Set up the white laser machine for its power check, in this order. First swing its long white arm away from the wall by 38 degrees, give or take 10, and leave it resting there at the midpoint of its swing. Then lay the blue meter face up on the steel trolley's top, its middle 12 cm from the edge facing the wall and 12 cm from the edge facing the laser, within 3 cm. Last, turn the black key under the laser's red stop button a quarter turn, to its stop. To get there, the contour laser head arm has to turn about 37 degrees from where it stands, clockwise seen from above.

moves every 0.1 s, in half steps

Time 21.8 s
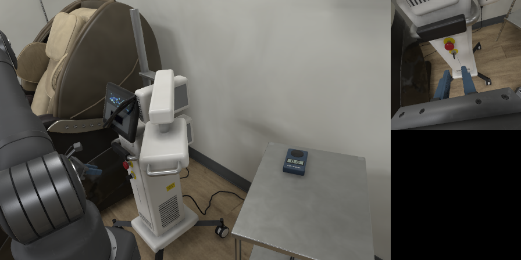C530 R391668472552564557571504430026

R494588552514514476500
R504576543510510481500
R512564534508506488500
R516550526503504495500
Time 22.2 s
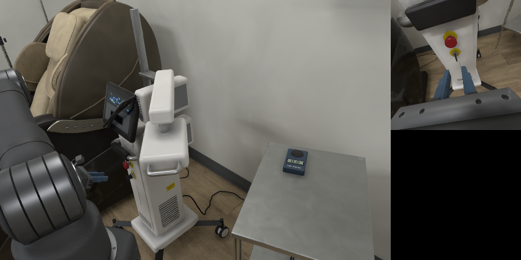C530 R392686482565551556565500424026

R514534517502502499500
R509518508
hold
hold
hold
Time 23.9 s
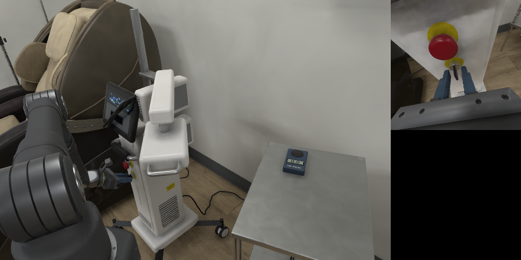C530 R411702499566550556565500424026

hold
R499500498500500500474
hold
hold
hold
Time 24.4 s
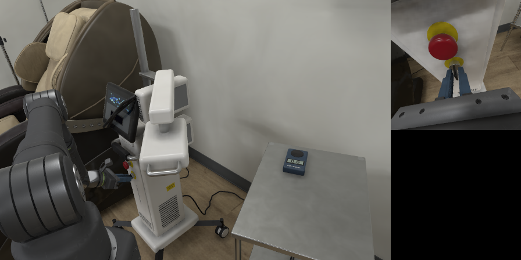C530 R411702499566550556565500424014

R500500500
hold
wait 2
R500500500509500508500
R498500501521500516500
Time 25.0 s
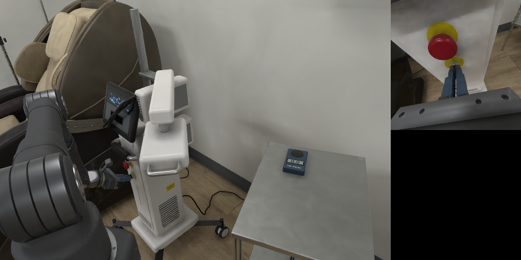C530 R411702499565550558565504424005

R498500501526500522500
R498500501528500524500
R498500501530500524500
R498500501530500524500
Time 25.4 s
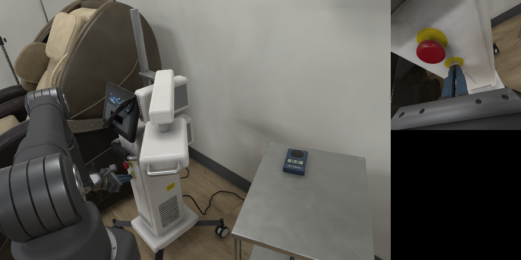C530 R410702499556548568562530427005

R498498501528500524500
R498498501528500524500
R498498501530500524500
R498498501530500524500
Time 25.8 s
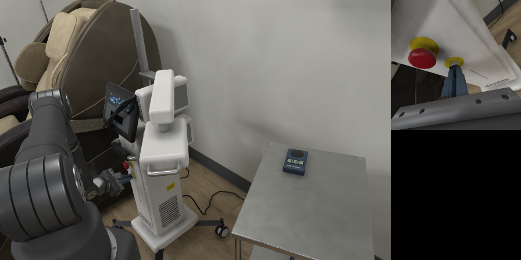C530 R410702499548542577554555437005

R498498501529500523500
R498498501530500524500
R498498501530500524500
R500498503529500523500
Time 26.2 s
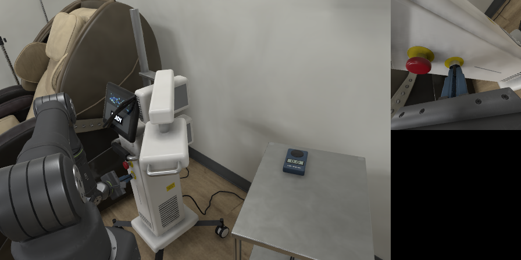C530 R410702500541534584543574449005

R498498501529500523500
R498498501529500523500
R498498501530500524500
R500498503530500524500
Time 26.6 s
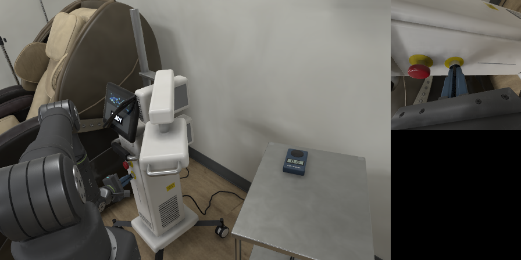C530 R410702500536521591526591469005

R500498503529500523500
R500498503529500523500
R498498501529502523500
R498498501526502522500
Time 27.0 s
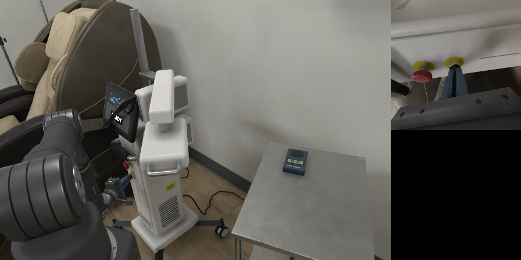C530 R410701500533507594509599490005

R500498503522502518500
R501498502517502514500
R501498502510500510500
hold
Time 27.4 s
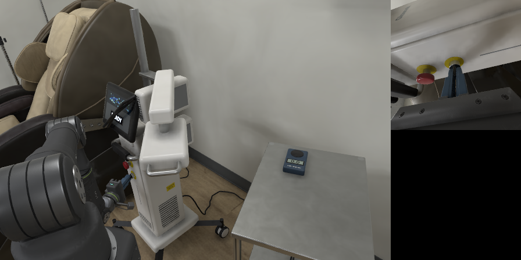C530 R410701500533500594499600501005

hold
hold
hold
R501498502505500503523
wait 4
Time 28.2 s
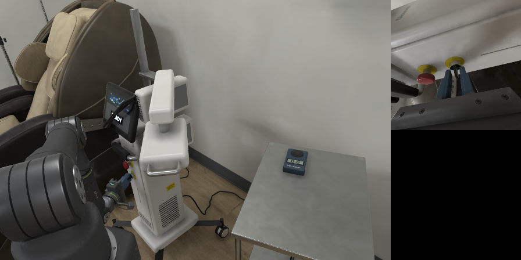C530 R410701500533499594499600502019

R500502500
R499502498
hold
R497500490
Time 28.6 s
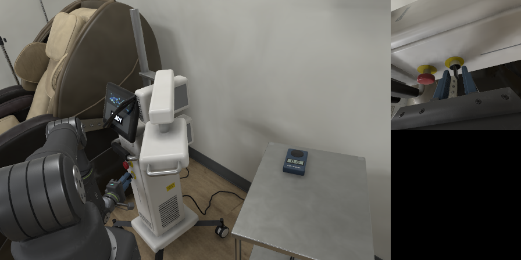C530 R410701500533498594498600503028

R492500475
R485500460
R480502444
R476502434500502500540
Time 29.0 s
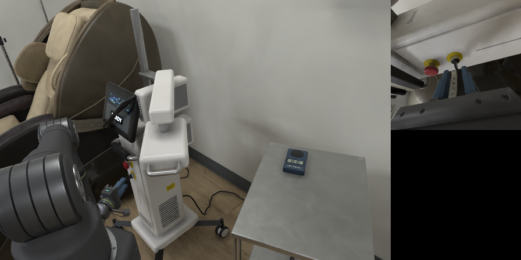C530 R407701492533498594498600503028

R475502432500502500540
R475500435500500500540
R480500441500500500540
R483500452500500500528
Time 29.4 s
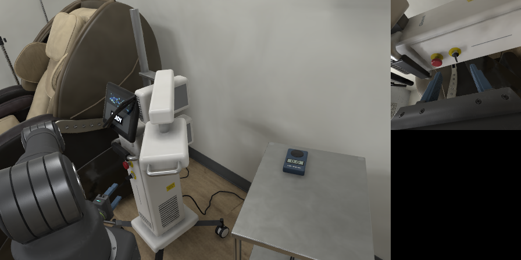C530 R402701476533498594497600503071

R485500463
R490502475
R495502488
R500500497
